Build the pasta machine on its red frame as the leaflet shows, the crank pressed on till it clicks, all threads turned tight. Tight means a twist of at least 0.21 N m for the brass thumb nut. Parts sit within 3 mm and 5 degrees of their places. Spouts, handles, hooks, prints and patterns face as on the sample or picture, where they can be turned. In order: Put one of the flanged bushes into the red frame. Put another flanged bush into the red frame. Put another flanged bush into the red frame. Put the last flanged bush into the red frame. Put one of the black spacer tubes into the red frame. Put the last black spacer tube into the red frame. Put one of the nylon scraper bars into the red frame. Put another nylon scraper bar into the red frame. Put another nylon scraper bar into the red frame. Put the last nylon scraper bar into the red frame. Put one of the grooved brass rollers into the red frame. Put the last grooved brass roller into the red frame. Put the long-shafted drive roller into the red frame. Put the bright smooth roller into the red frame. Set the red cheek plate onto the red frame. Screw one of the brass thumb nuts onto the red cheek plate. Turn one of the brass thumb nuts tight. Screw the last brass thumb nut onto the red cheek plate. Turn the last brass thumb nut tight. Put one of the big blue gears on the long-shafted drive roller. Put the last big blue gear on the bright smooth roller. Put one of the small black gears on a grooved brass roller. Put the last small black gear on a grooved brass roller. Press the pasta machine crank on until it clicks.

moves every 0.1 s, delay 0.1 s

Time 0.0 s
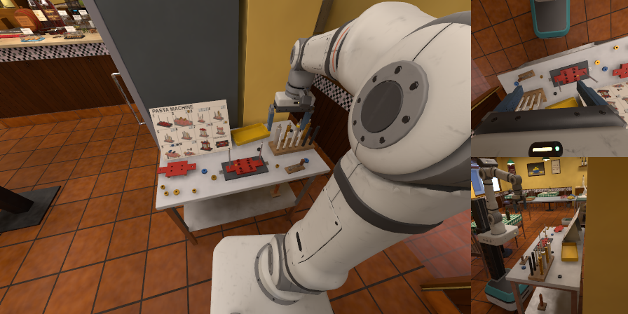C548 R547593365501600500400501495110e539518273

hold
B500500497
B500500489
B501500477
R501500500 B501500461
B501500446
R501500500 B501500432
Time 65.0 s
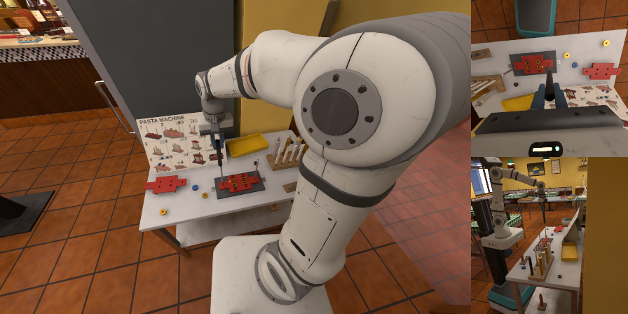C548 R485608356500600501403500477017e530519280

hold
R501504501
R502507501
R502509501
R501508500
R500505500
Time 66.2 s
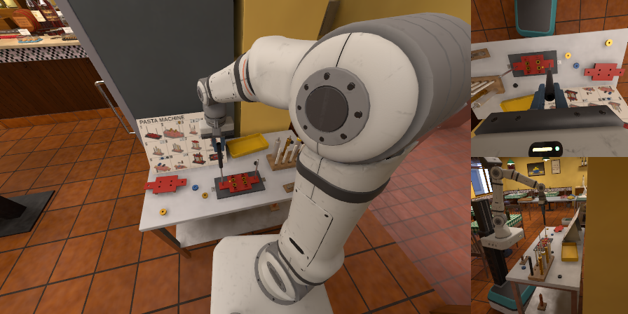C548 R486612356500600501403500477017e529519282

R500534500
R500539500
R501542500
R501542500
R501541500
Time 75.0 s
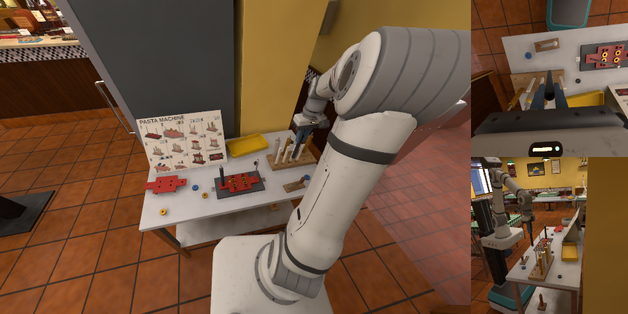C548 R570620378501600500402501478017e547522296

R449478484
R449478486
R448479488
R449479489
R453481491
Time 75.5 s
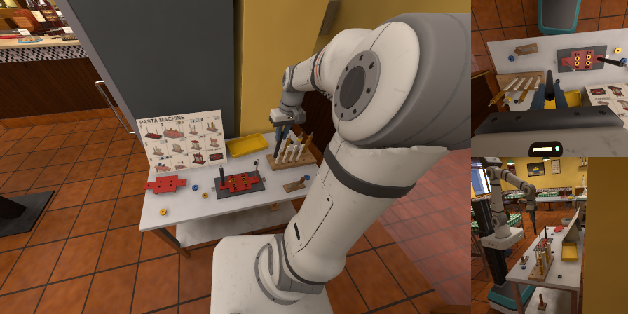C548 R545609370501600501403501477017e539519282

R462488493
R472497496
R484507498
R493513499
R499511500
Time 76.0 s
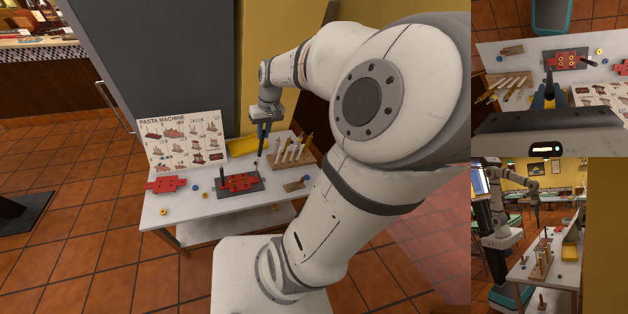C548 R527605366501600501403501477017e537518278

R500504500
hold
hold
hold
R501504500
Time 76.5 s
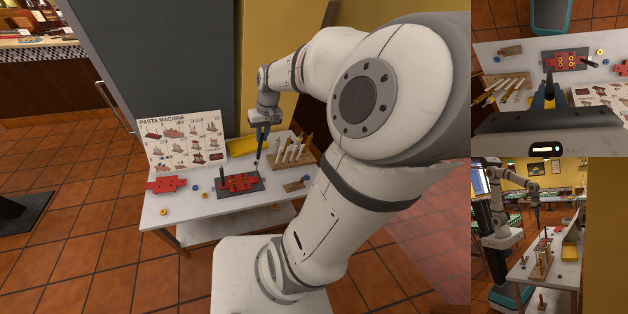C548 R527608366501600501403501477017e537518279

R501508499
R501509499
R500508500
hold
R500502500
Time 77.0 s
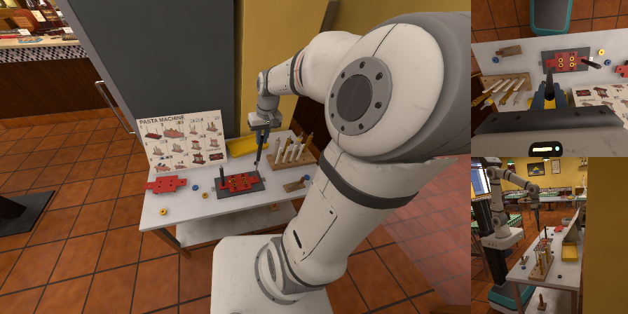C548 R527612366501600500403501477017e537518280

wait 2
R500510500
R500522500
R500534500
R500538500
R500540499
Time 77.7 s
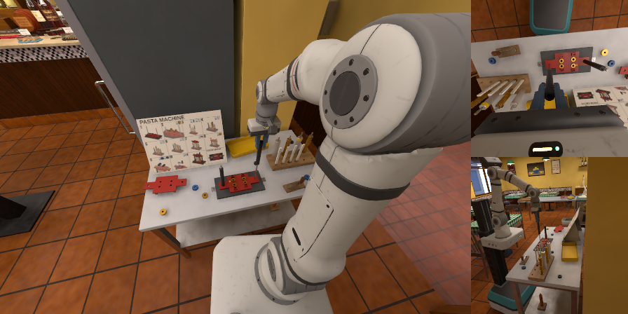C548 R527622366501600500403501477017e536519285

R500540500
R500540500
R501540500
R501535500500500500500
R501529500
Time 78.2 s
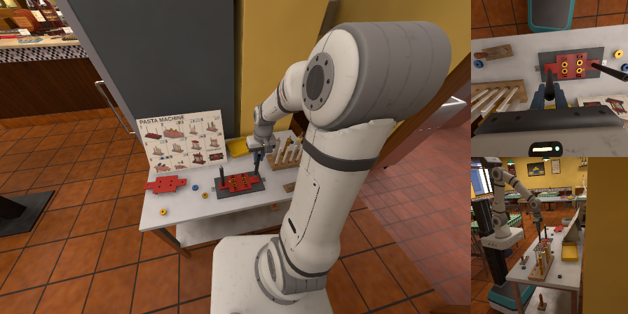C548 R527640366500600500403501477017e535522295

R500521500
R501514500
R501506500
hold
hold
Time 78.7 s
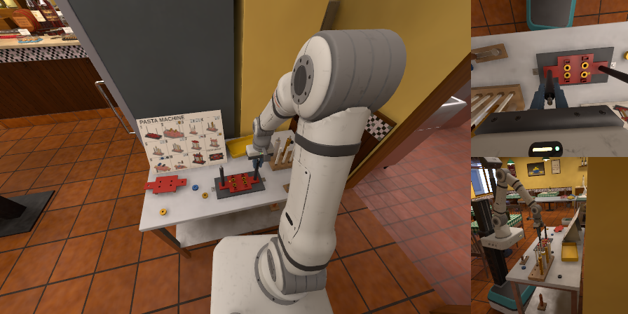C548 R527650366500600500403500477017e535524302

hold
R500501501500500500510
hold
R500500500
hold
R500497499
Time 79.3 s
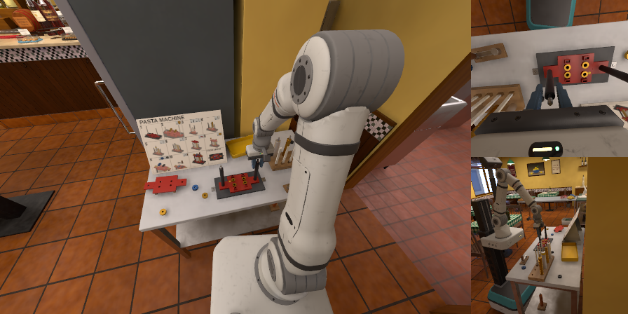C548 R527650366500600500403500477027e534524302

R500488500
R500477501
R501466501500499500500
R503462502500496500492
R506469504500492500500
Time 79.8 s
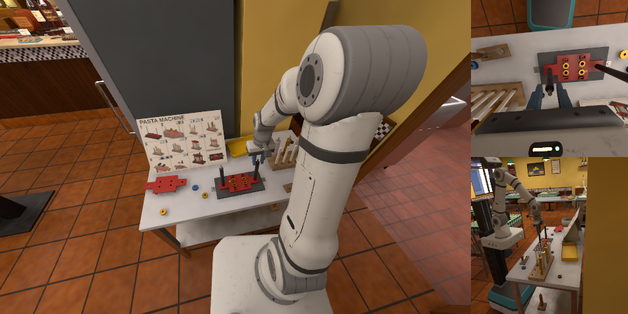C548 R528640366500600500403500476027e535521294

R508480506499488500500
R511491508499484500500
R513497510500482500500
R514499510500481500500
R514499510500480500500
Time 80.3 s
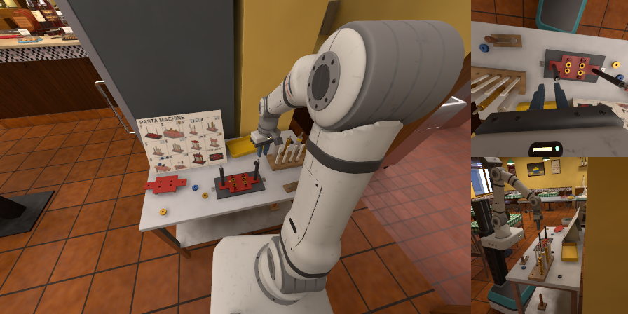C548 R532633369500600500410500456019e537521293

R514499511500480500500
R514499510500480500500
R514499510500481500500
R514499510501481500500
R514499510501481500500
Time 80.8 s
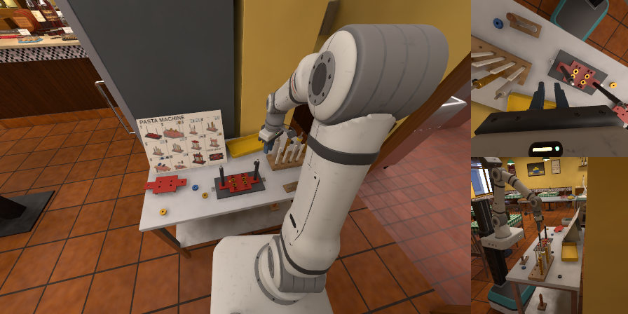C548 R540632375500600500433500426019e539523298

R514498510500480500500
R514499510500480500500
R514499510500480500500
R514499510500481500500
R514498510500481500500
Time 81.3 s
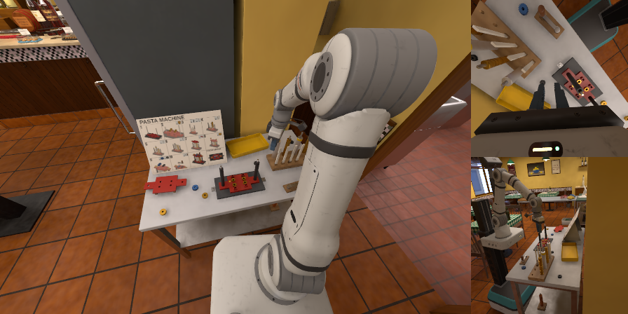C548 R546632380500600500459500409019e541524301

R514499510501481500500
R514498510501480500500
R514499510500480499500
R513499510500480499500
R513499510500481500500
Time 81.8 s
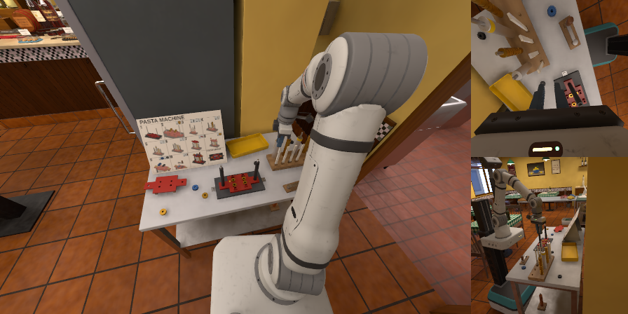C548 R553631385500600500492500400019e543525305

R513499509500483500500
R511502508500486500500
R507506506500489500500
R504511503501493500500
R502515501
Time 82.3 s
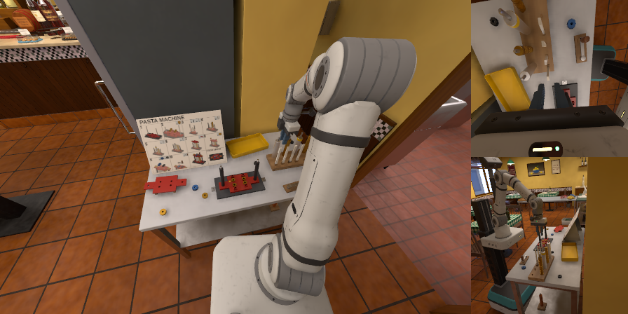C548 R559632389500600500520500402019e545527309

R501512500
hold
hold
hold
hold
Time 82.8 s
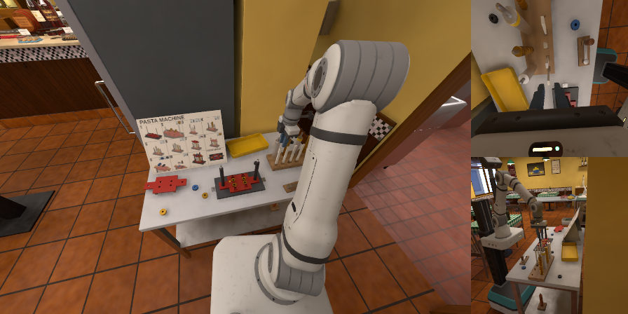C548 R559636390501600501523500403019e546528311

R499507501
R499516502
R499525502
R499528501
R499524500
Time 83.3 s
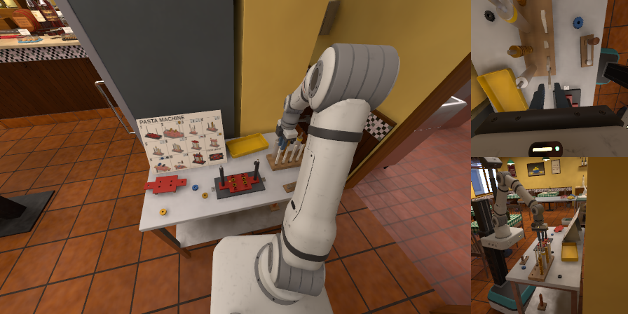C548 R559645390501600500523500403019e546531316

R500517500
R500508500
hold
R500500500
R500500500500500500481
hold
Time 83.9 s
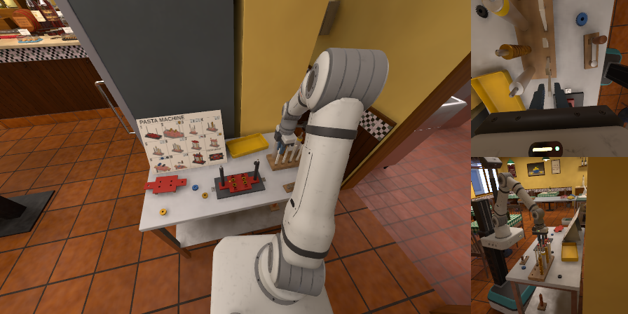C548 R559649391501600501523500403019e547532318

hold
hold
hold
hold
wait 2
R500488500
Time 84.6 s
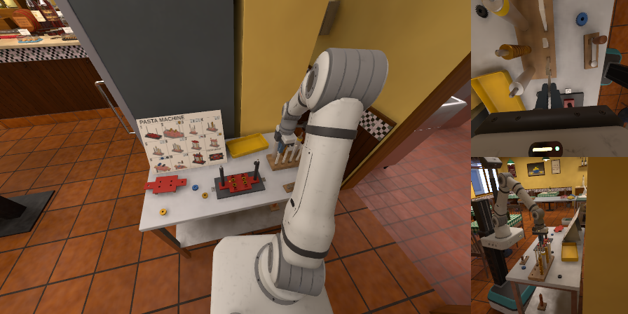C548 R559649390501600500523500403005e547532318

R499477499
R492472497
R482477494
R466485488
R452492483
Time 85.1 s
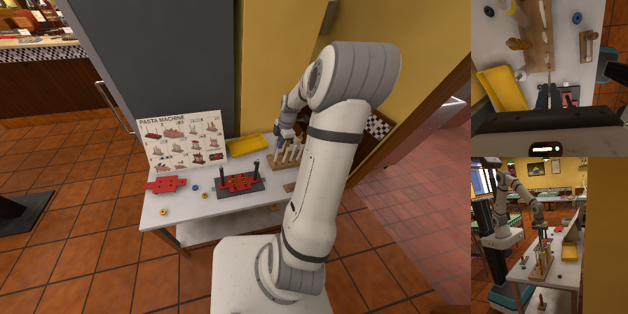C548 R554639389501600501522501403005e545529313

R444496480
R443497479
R443497479
R443496479
R443496480
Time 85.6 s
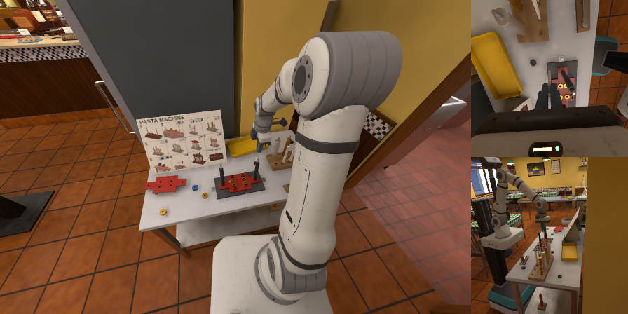C548 R526637379501600501522501403005e535525304

R445497481
R453500484
R464505487
R480512492
R492516497
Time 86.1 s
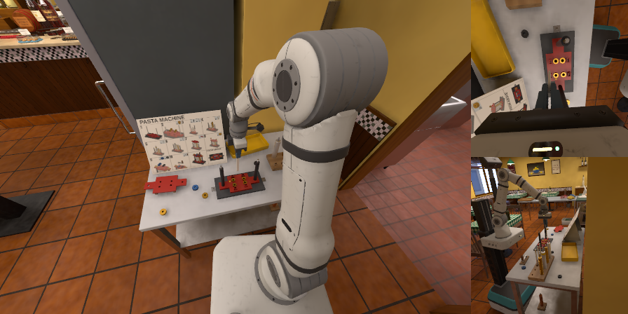C548 R503638370501600501523501403005e528523299

R498512500
hold
R500500500
hold
hold
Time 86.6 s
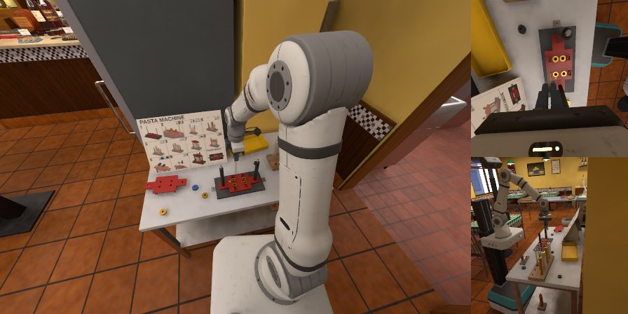C548 R502642370500600501523501403005e526525301

R494501499
R488503498
R487505498
R491506498
R496507499
R499508499
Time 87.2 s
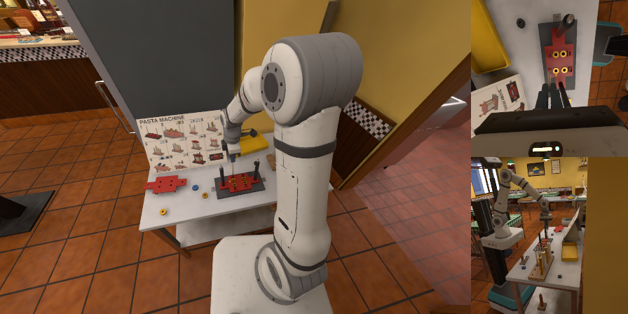C548 R498643369500600501523501403005e524525302

R500508500
R501506500
R501505500
R500505500
hold
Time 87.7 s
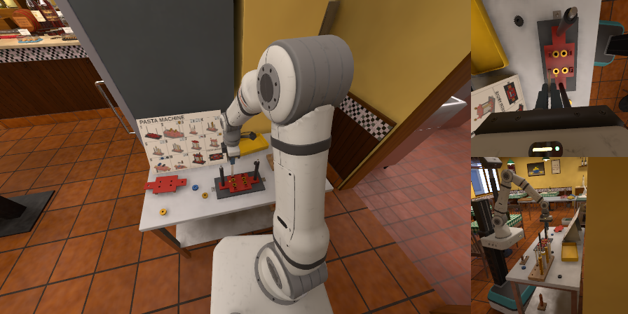C548 R498647369500600501523501403005e523526304

hold
R500500500
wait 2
R500504500
R500507500
R500506500
